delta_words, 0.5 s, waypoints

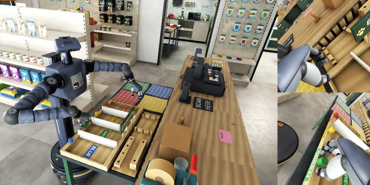R -359 868 1037, 3 100 1, 36 -2 93, 36, tips 14 21 124, 24 72 125, 6 72 125, -10 40 63, -22 40 58. L 18 751 1266, 0 100 0, -87 -1 50, 30, tips 15 -24 125, 24 -69 126, 6 -69 126, -10 -40 66, -21 -39 60. Base. Camera 929, 3 49 87, 100 -5 0

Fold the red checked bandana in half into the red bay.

R up 11 close 1t500500500i500500500m500500500r500500502l501499502 L right 0 close 1t500500500i500500500m500500500r500500500l500500500 B500500500
